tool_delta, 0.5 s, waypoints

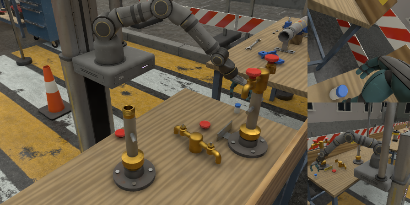R 370 641 1065, -1 100 0, 97 1 -26, 56, tips 12 5 104, 18 73 105, 4 73 105. Base. Camera 727, -1 53 85, 100 3 0

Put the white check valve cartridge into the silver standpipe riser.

R498500545499500500484t501512500i500491500m500493500 B500500500
